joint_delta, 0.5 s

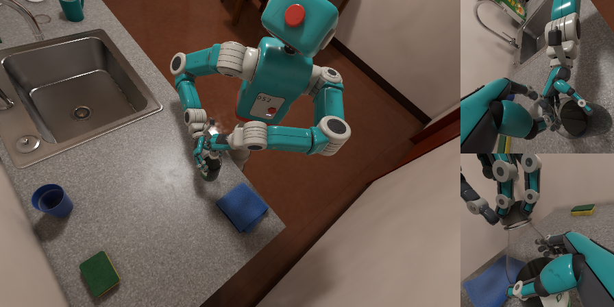R joints -35 43 2 132 20 -11 94, 279 -143 113, 46 84 -29, 88 -48 1, 58, tips 12 -4 82, 15 66 83, 2 62 84, -9 62 81, -19 60 72. L joints 98 2 -94 86 110 -51 -23, 270 -144 181, -1 -1 -100, 21 98 -1, 12, tips 9 -18 82, 14 -32 79, 7 -49 83, -7 -28 37, -14 -27 33. Torso joints 471. Camera 643 -200 787, -52 14 -85, -11 97 22

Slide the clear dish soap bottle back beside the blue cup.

R497496500501495504495485t491538495i501483502m502485498r502492500l500499501 L499498501495500499497541t501517501i501467503m498489499r500501506l500501504
